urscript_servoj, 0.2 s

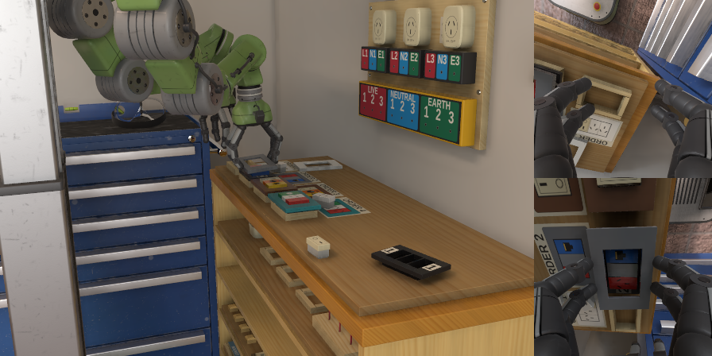R joints -55 14 24 67 134 125 11, 372 207 72, 7 5 -100, -100 1 -7, 69, tips 18 -42 147, 18 43 147, -18 43 147, -18 -42 147. L joints 34 -39 62 87 125 142 19, 323 364 97, 0 0 -100, -31 95 0, 75, tips 18 45 147, 18 -45 147, -18 -45 147, -18 45 147. Torso joints 826. Base. Camera -22 -1155 391, 29 92 -25, 95 -30 -2
servoj([-0.9624, 0.2432, 0.4147, 1.1773, 2.3447, 2.1785, 0.1998]) # right
rq_move(115) # right
set_thumb([0.018, -0.042, 0.147]) # right
set_index([0.018, 0.043, 0.147]) # right
set_middle([-0.018, 0.043, 0.147]) # right
set_ring([-0.018, -0.042, 0.147]) # right
servoj([0.5994, -0.6771, 1.0756, 1.5168, 2.1794, 2.4709, 0.3283]) # left
rq_move(104) # left
set_thumb([0.018, 0.045, 0.147]) # left
set_index([0.018, -0.045, 0.147]) # left
set_middle([-0.018, -0.045, 0.147]) # left
set_ring([-0.018, 0.045, 0.147]) # left
set_torso([0.826])
set_base([0.000, 0.000, 0.0000])

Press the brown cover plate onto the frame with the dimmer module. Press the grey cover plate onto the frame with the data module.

servoj([-0.9607, 0.2481, 0.4108, 1.1876, 2.3332, 2.1970, 0.1862]) # right
rq_move(145) # right
set_thumb([0.018, -0.033, 0.146]) # right
set_index([0.018, 0.028, 0.145]) # right
set_middle([-0.018, 0.029, 0.146]) # right
set_ring([-0.018, -0.029, 0.146]) # right
servoj([0.6001, -0.6813, 1.0938, 1.5214, 2.1503, 2.5096, 0.2984]) # left
rq_move(105) # left
set_middle([-0.018, -0.046, 0.147]) # left
set_torso([0.818])
set_base([0.000, 0.000, -0.0001])
